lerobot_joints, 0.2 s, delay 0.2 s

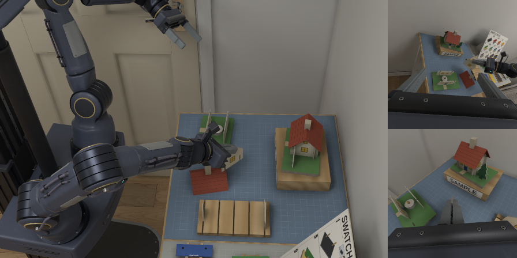R joints -14 44 22 105 40 -11 106, 523 132 942, 53 63 -57, 76 -64 0, 2. L joints 2 -16 -52 106 40 70 106, 333 433 1094, 76 -43 -48, -22 -87 43, 110. Torso joints 456. Base. Camera 697 -864 2136, -19 65 -74, 97 22 -6
{"right_j1.pos": -13.8, "right_j2.pos": 43.9, "right_j3.pos": 22.1, "right_j4.pos": 104.7, "right_j5.pos": 40.1, "right_j6.pos": -10.7, "right_j7.pos": 105.9, "right_grip.pos": 2, "left_j1.pos": 1.7, "left_j2.pos": -15.7, "left_j3.pos": -52.1, "left_j4.pos": 105.5, "left_j5.pos": 40.4, "left_j6.pos": 70.0, "left_j7.pos": 105.9, "left_grip.pos": 100, "t1.pos": 456.0, "forward.pos": 0.0, "left.pos": 0.0, "turn_left.pos": 0.0}

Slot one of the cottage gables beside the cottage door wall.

{"right_j1.pos": -36.2, "right_j2.pos": 46.7, "right_j3.pos": 13.3, "right_j4.pos": 103.2, "right_j5.pos": 62.4, "right_j6.pos": -31.2, "right_j7.pos": 111.1, "right_grip.pos": 0, "left_j1.pos": 1.6, "left_j2.pos": -15.7, "left_j3.pos": -52.1, "left_j4.pos": 105.5, "left_j5.pos": 40.4, "left_j6.pos": 70.0, "left_j7.pos": 105.8, "left_grip.pos": 100, "t1.pos": 455.9, "forward.pos": 0.0, "left.pos": -0.2, "turn_left.pos": 0.0}
